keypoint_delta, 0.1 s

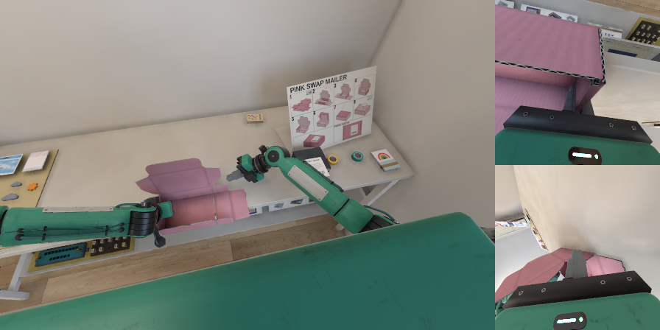R -66 692 424, -81 58 -5, 58 81 -9, 0. L -314 725 324, -12 81 57, -98 -1 -20, 7. Base. Head -12 55. Camera 1547, 0 82 57, 100 0 0

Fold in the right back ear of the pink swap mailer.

R494513492501502509501502515 L501506500505497504491497501 B500500500
